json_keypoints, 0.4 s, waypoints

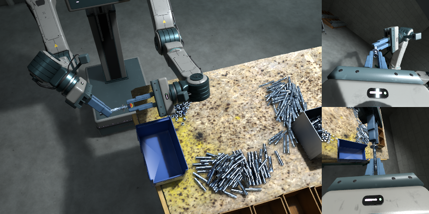R 787 -60 1278, 52 62 -59, 77 -4 64, 8. L 789 15 1282, 0 -100 -7, -83 -3 56, 13. Camera 1210 -16 1999, -48 14 -87, 27 96 0
{"right": {"points": [724.3, -133.8, 1348.4, 776.2, -59.1, 1268.9, 797.8, -60.3, 1286.8]}, "left": {"points": [789.1, 134.7, 1290.0, 774.7, 14.4, 1291.3, 802.4, 15.5, 1272.6]}}

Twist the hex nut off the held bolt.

{"right": {"points": [723.9, -134.8, 1348.8, 779.1, -60.5, 1271.8, 794.4, -61.4, 1284.6]}, "left": {"points": [788.7, 133.4, 1290.1, 766.4, 13.8, 1280.3, 810.7, 13.6, 1283.0]}}
